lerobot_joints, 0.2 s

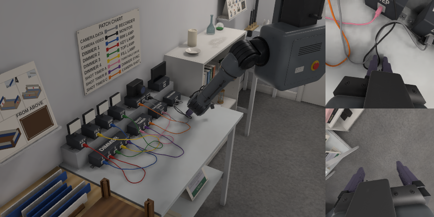R joints 83 69 -102 88 -71 -2 109, 448 -489 176, 0 0 -100, 0 -100 0, 94. L joints 24 25 -59 82 2 -83 101, 512 213 19, 36 43 -83, 77 -64 0, 17. Torso joints 538. Base. Camera -1008 1194 1126, 76 -40 -51, -47 -88 0
{"right_j1.pos": 83.0, "right_j2.pos": 69.2, "right_j3.pos": -102.4, "right_j4.pos": 88.2, "right_j5.pos": -71.1, "right_j6.pos": -1.9, "right_j7.pos": 109.0, "right_grip.pos": 100, "left_j1.pos": 24.1, "left_j2.pos": 24.5, "left_j3.pos": -58.5, "left_j4.pos": 82.2, "left_j5.pos": 2.0, "left_j6.pos": -83.2, "left_j7.pos": 100.9, "left_grip.pos": 18, "t1.pos": 537.6, "forward.pos": 0.0, "left.pos": 0.0, "turn_left.pos": 0.0}

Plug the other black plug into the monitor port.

{"right_j1.pos": 83.0, "right_j2.pos": 69.2, "right_j3.pos": -102.4, "right_j4.pos": 88.2, "right_j5.pos": -71.1, "right_j6.pos": -1.9, "right_j7.pos": 109.0, "right_grip.pos": 100, "left_j1.pos": 24.1, "left_j2.pos": 24.5, "left_j3.pos": -58.6, "left_j4.pos": 82.1, "left_j5.pos": 2.0, "left_j6.pos": -83.3, "left_j7.pos": 100.9, "left_grip.pos": 0, "t1.pos": 537.6, "forward.pos": -0.1, "left.pos": 0.0, "turn_left.pos": 0.0}
